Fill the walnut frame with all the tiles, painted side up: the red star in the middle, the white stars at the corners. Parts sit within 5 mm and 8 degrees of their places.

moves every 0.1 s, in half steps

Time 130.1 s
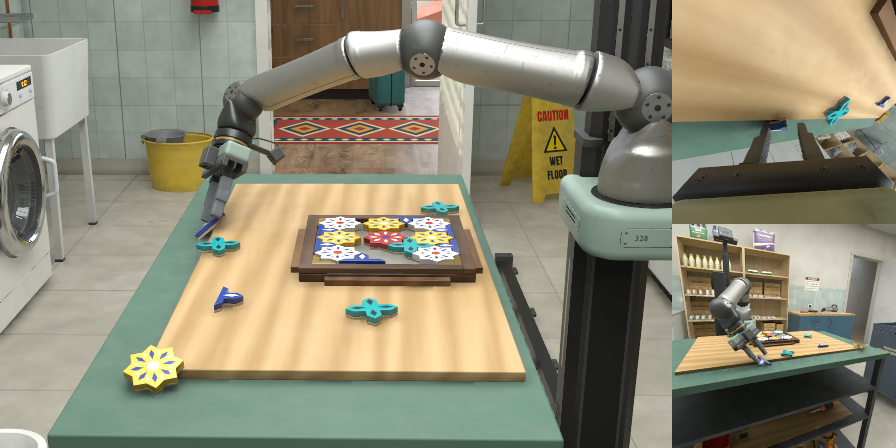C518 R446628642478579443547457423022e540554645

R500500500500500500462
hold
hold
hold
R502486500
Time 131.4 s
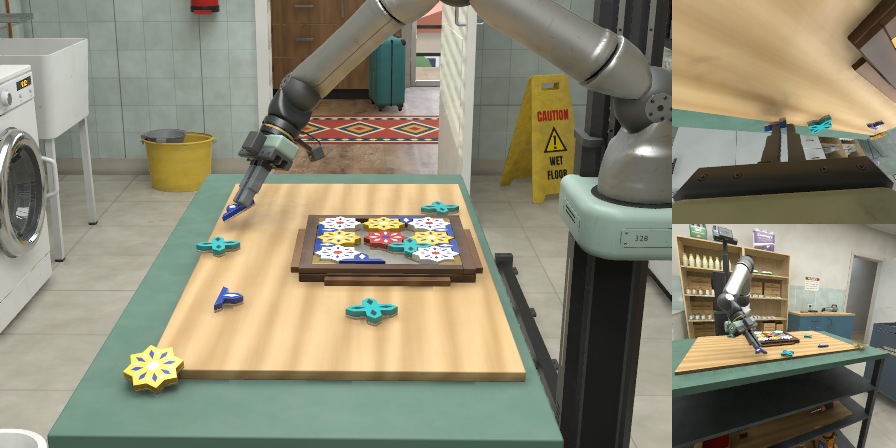C518 R460621642454576455559489420008e553522637

R520508501514498518500e517476494
R510508499509498511500e507490495
R504506499
hold
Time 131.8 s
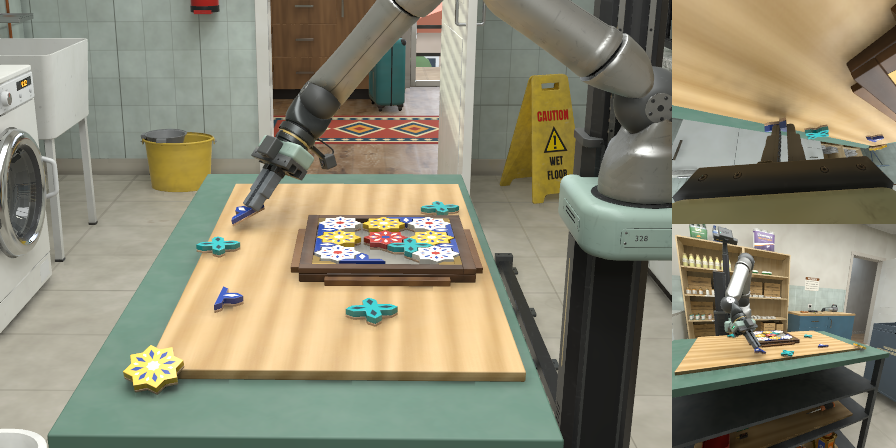C518 R463623642447575459561500421008e555519636

R500500500
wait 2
R500502500
R500506500500500502500
R500510500
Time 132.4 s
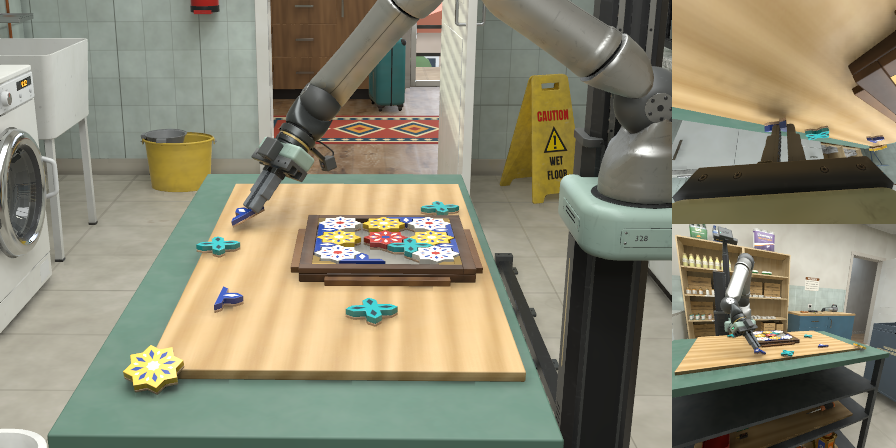C518 R463624642447574459561500421008e555519637

R500510500
R500510500
R500510500
R500508500
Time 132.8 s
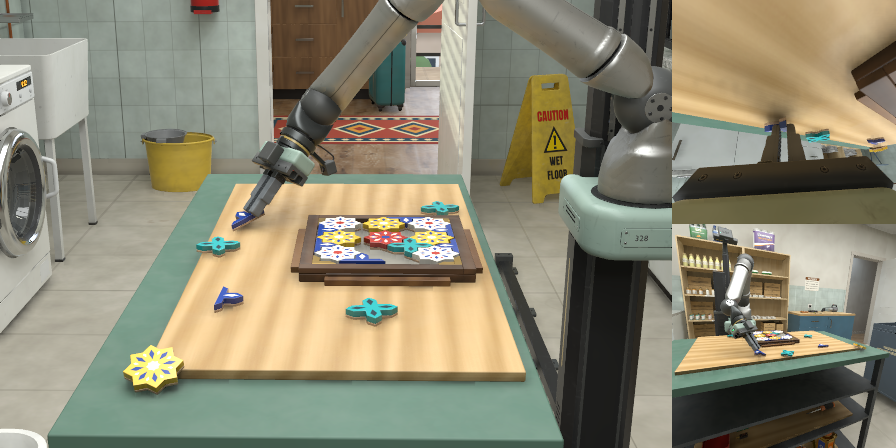C518 R463625642447574458561500421008e554520637

R500512500
R500516500
R498500500500500500500
R498498498502500498500
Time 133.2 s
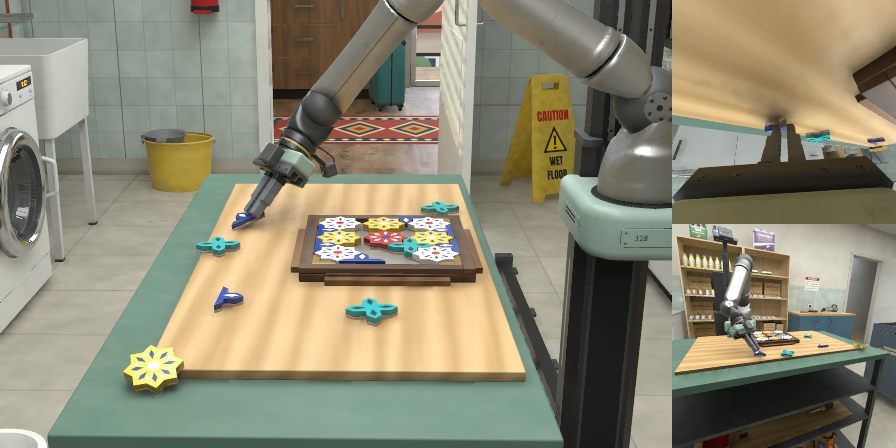C518 R463626642446573458561500421008e554520638

hold
hold
hold
hold
R500500500500500500538
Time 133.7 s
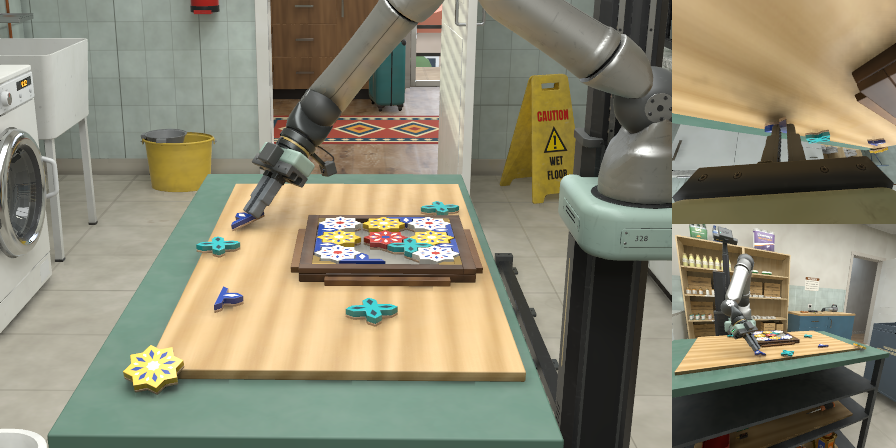C518 R463626642447574459561500421008e554520637

hold
hold
hold
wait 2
R500496500500500498500
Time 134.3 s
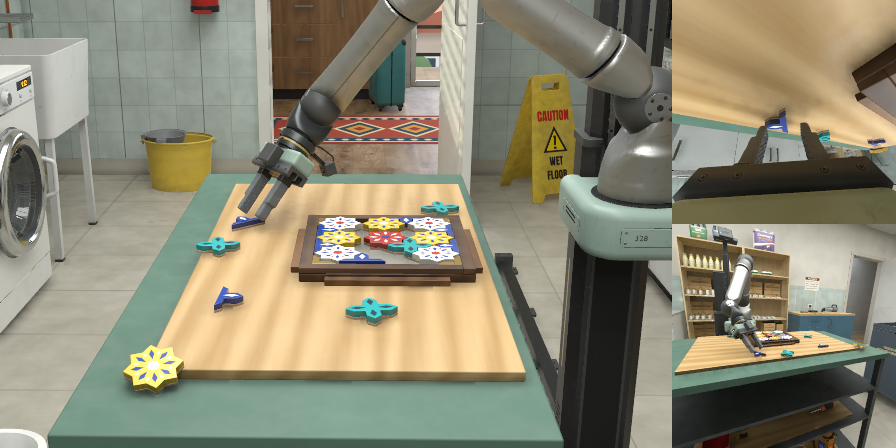C518 R463626642447574459561500421046e554520637

R500490500503500494500
R498488500510500487500
R496492499517500478503
R494494501520500474500
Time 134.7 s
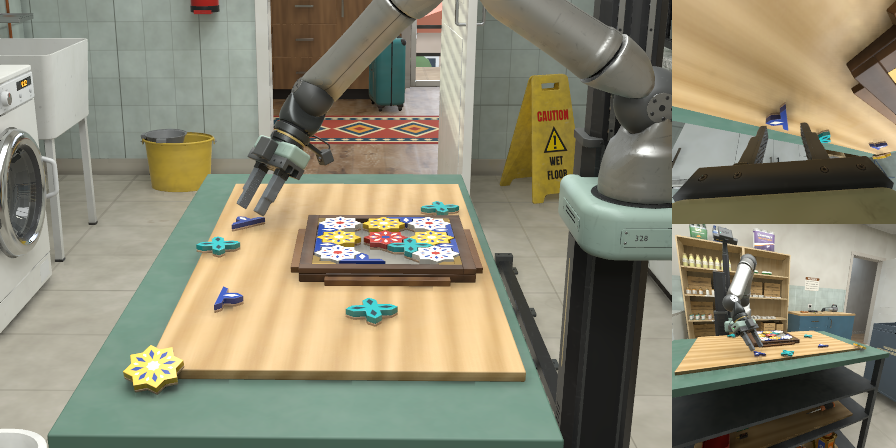C518 R463624642452580463561500421046e554520632

R494496503520500474500
R494498503520500474500
R494502501520500474500
R494500501520500474500
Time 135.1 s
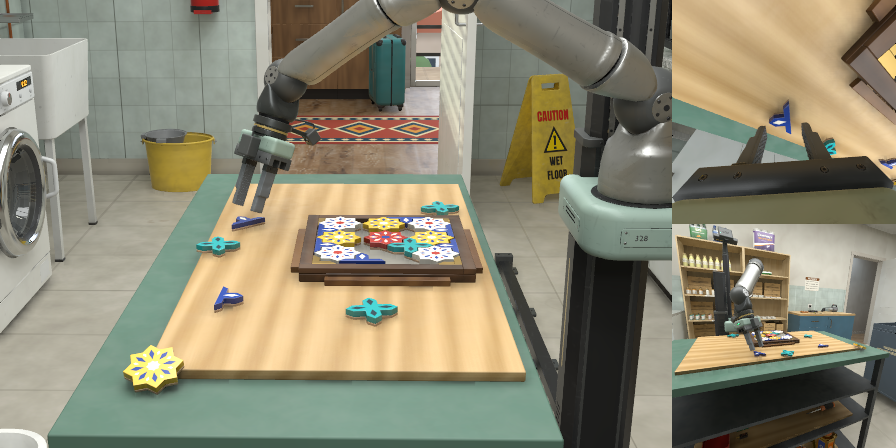C518 R462623643472593478562500421049e551526622

R494500503520500474500
R494504503520500474500
R494506501520500474500
R496508499517500478500
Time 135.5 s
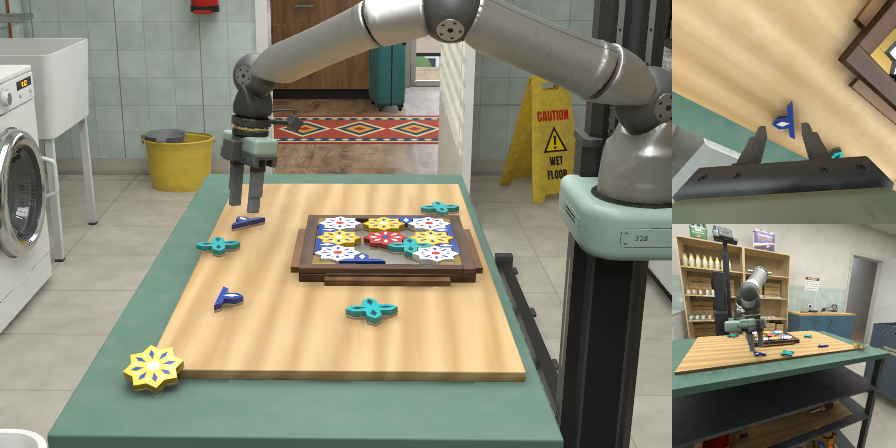C518 R460623643491599493561500421049e546537617

R498510500515500482500
R500508502510500489500
R500506502503498494500
R500502500
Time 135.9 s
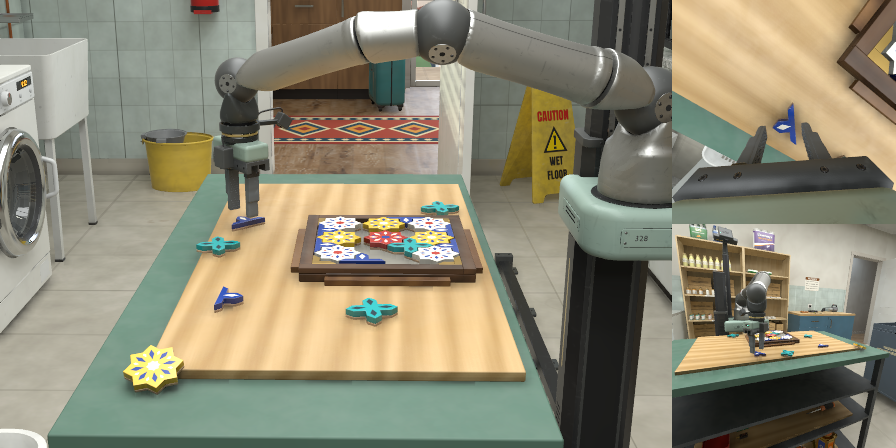C518 R460625643501600500562500421049e543544617

hold
hold
hold
R500506500
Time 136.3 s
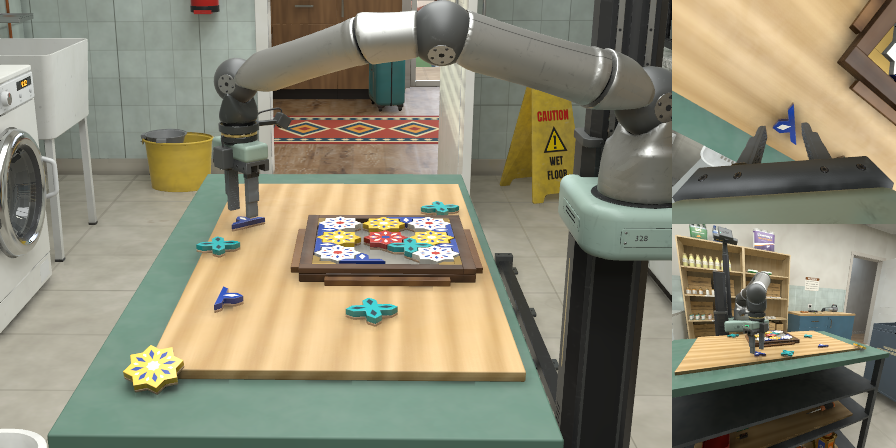C518 R460625643501600500562499422049e543544617

R500512500
R500518500
R500518500500500502500
R498512500
